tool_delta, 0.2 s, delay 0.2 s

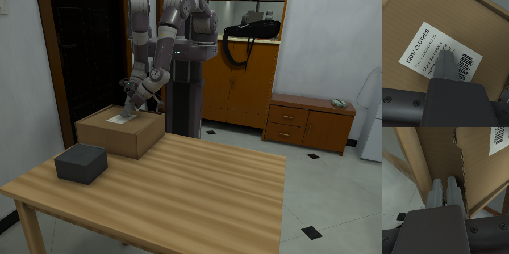R -281 424 1138, -22 79 -57, -27 -61 -75, 9. L -262 390 990, -67 74 -1, -1 0 100, 0. Base. Camera 510, 2 41 91, 100 -4 0

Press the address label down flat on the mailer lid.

R500501501500500500501 L492526496499500500501 B500500500
